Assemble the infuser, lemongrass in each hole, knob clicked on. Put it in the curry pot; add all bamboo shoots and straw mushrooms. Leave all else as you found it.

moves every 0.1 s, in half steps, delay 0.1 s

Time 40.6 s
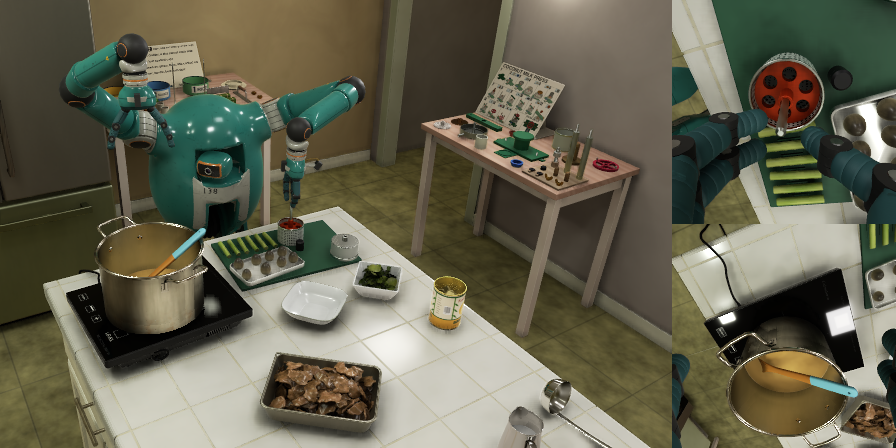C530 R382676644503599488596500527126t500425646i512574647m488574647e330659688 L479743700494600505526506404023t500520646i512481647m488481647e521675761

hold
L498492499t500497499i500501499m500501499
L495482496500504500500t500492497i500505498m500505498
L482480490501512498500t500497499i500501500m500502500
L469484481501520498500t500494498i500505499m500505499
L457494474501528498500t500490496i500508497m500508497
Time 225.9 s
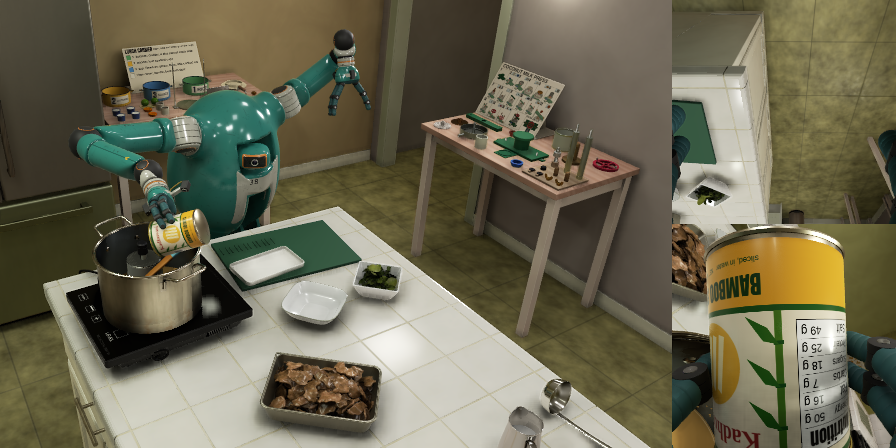C530 R414706584544521413465415462077t500450645i512544647m488544647e332697685 L524706805515595474587500550126t500575645i512426646m488426646e516685887

R488506495510510479500
R488508495508510481500
R490508497508510481500e498514499
R490508497507510480500e497514500
R490508497505508478500e499504502
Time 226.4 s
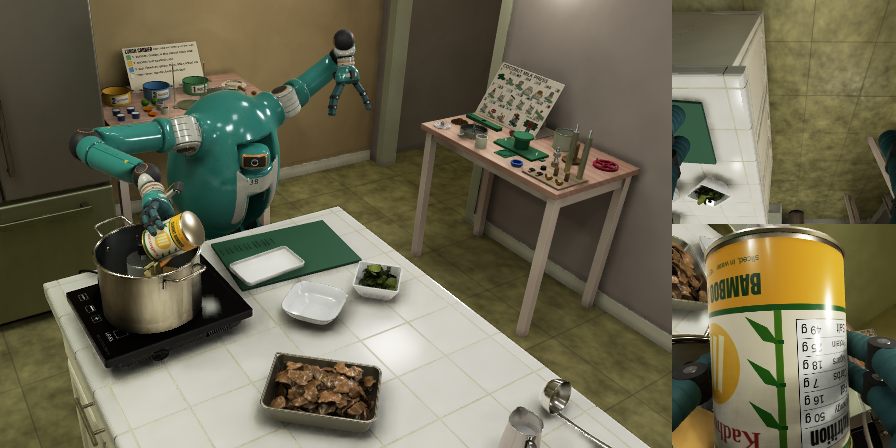C530 R410708582540520411446427459077t500450645i512544647m488544647e332699685 L524706805515595474587500550126t500575645i512426646m488426646e516685887

R487510497505510478500e497500503
R488510498505510478500e497500503
R487508500504510480500e497498503
R487512500504510483500
R491506498502508486500
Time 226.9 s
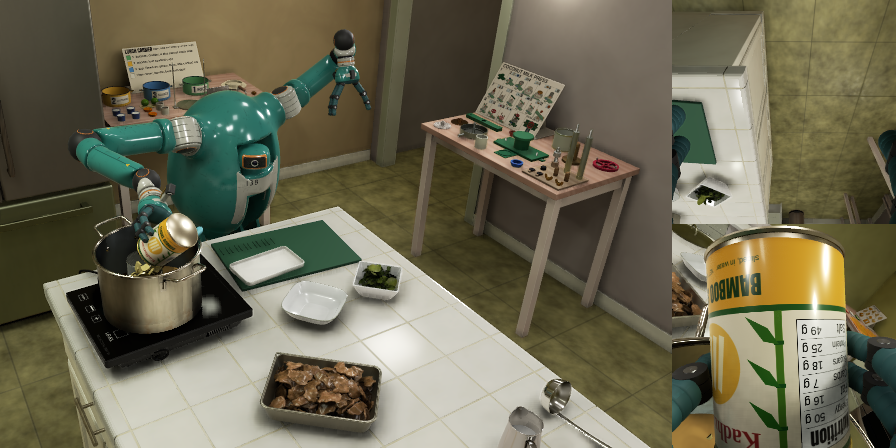C530 R407711581536517408429442461077t500450645i512544647m488544647e331700686 L524706805515595474587500550126t500575645i512426646m488426646e516685887

R494504498502504491500
R497502500501502496500
hold
R500500500
hold
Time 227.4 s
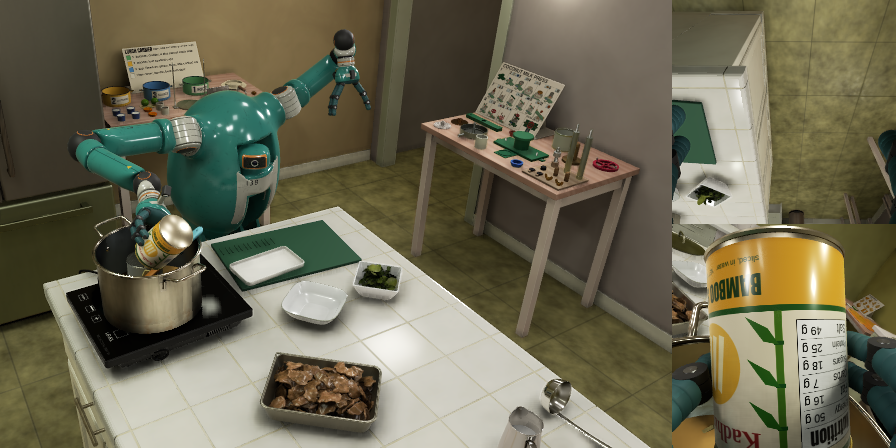C530 R406712581534515407423448463077t500450645i512544647m488544647e331701686 L524706805515595474587500550126t500575645i512426646m488426646e516685887

hold
R504498501499498504500
R507494501498494512500
R512490502497490519500
R515486505495488525500
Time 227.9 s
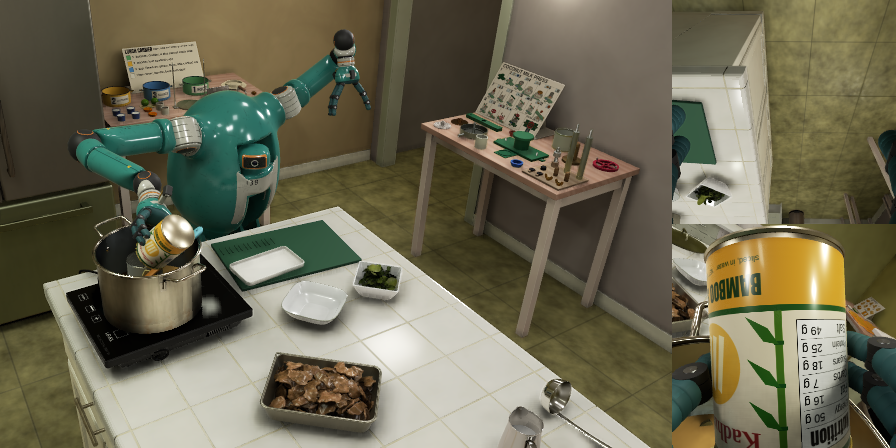C530 R406712581534516407424446463077t500450645i512544647m488544647e331700686 L524706805515595474587500550126t500575645i512426646m488426646e516685887

R517486504492486530500
R517484504491484532500
R518484507490484531500
R516486509487486531500
R518488510486486532500
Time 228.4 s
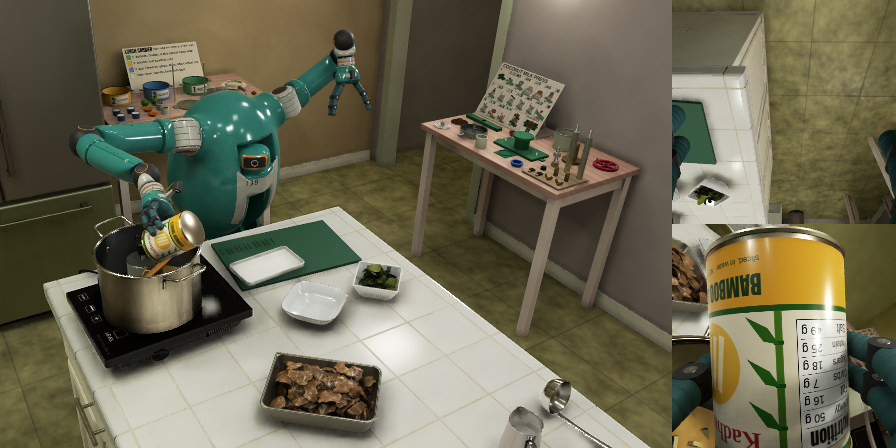C530 R411708582542520411449424459077t500450645i512544647m488544647e332697685 L524706805515595474587500550126t500575645i512426646m488426646e516685887

R516488509486486532500
R516488509487488531500
R515490510485488530500
R515492510486488532500
R513492509486490532500
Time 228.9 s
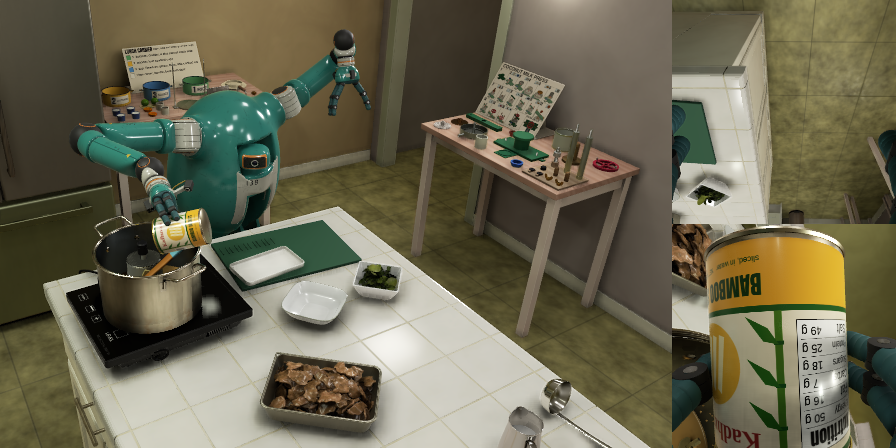C530 R416705585546522414480408466077t500450645i512544647m488544647e333694685 L524706805515595474587500550126t500575645i512426646m488426646e516685887

R513490509486490532500
R512490508486490532500
R511492509486492532500
R511490509486492532500
R509490508486492532500
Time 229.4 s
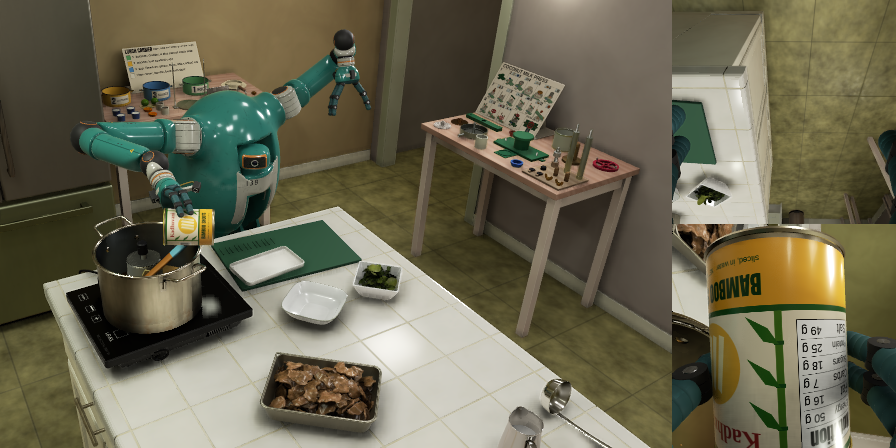C530 R419702588547525415513403479077t500450645i512544647m488544647e334693684 L524706805515595474587500550126t500575645i512426646m488426646e516685887

R508492506486492532500
R508490506486494532500
R508488506486494532500
R506490505487496534500
R503488503487496534500
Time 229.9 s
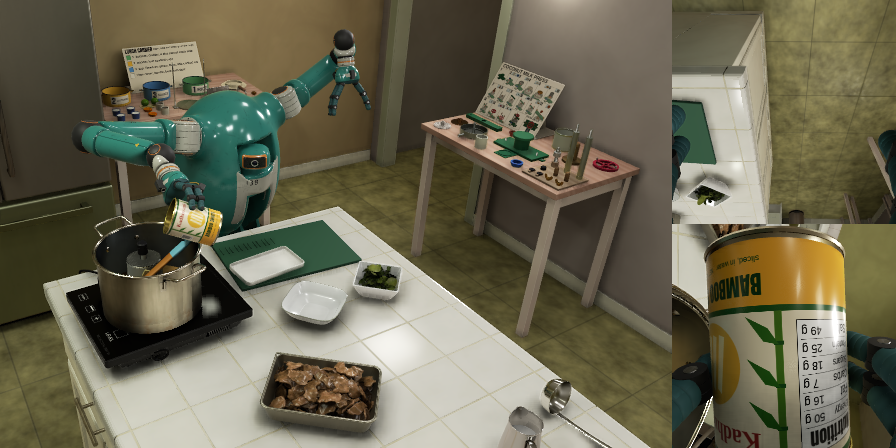C530 R422700590544527414543410494077t500450645i512544647m488544647e336692683 L524706805515595474587500550126t500575645i512426646m488426646e516685887

R502488501487498534500
R500486497490502533500
R498486493494506535500
R496486489497510534500
R495484488497512534500
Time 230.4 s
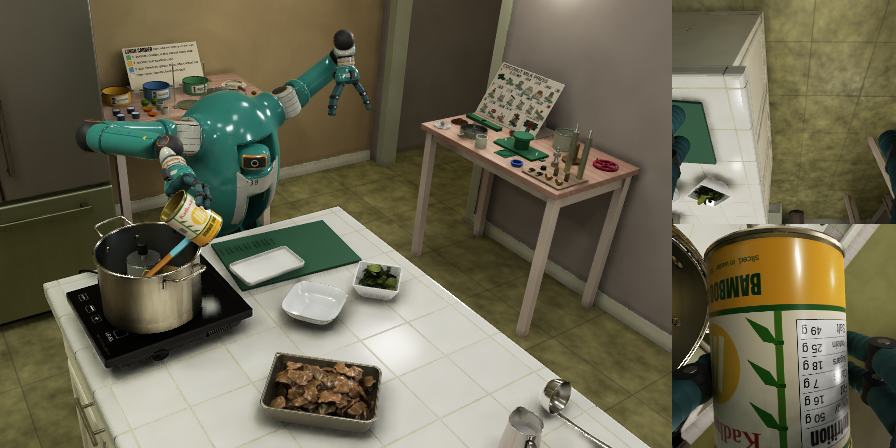C530 R421696589534532411570429501077t500450645i512544647m488544647e340690681 L524706805515595474587500550126t500575645i512426646m488426646e516685887

R493484486499512536500
R493484486499512536500
R495486485497512534500
R495486485497514534500e540484484
R493486486500514534500e541480485
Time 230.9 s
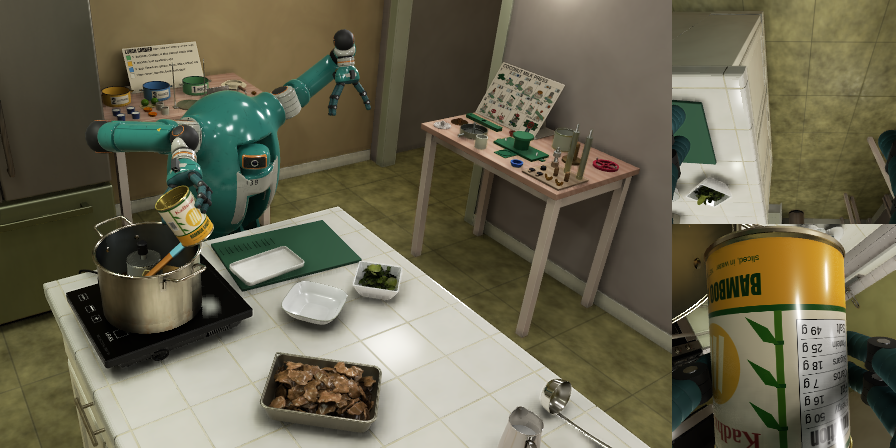C530 R419692585512538408590456494077t500450645i512544647m488544647e349687675 L524706805515595474587500550126t500575645i512426646m488426646e516685887

R495482488499512536500
R495488488499512536500
R493488486498512533500
R495488488498512530500
R495490490499508523500
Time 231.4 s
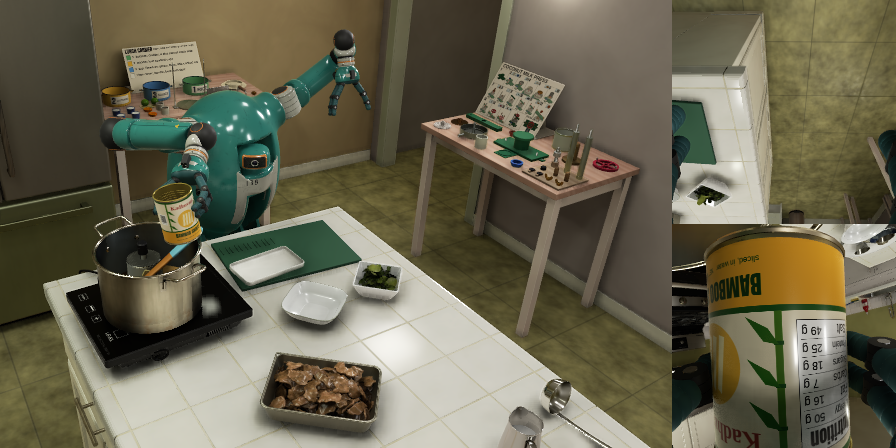C530 R417689582490538408597485483077t500450645i512544647m488544647e360683671 L524706805515595474587500550126t500575645i512426646m488426646e516685887

R497494495498504514500
R500496497499502507500
hold
R500500500
hold
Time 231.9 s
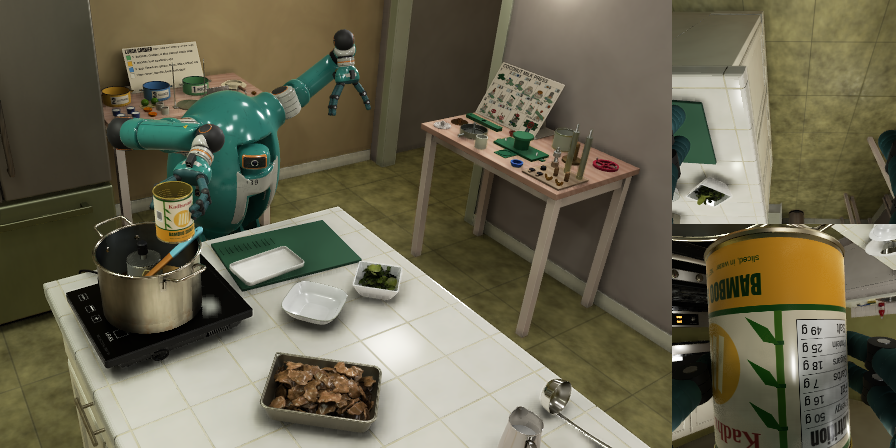C530 R416687580479534408598500478077t500450645i512544647m488544647e365682670 L524706805515595474587500550126t500575645i512426646m488426646e516685887

hold
hold
B501501502
B503503509
B506507520
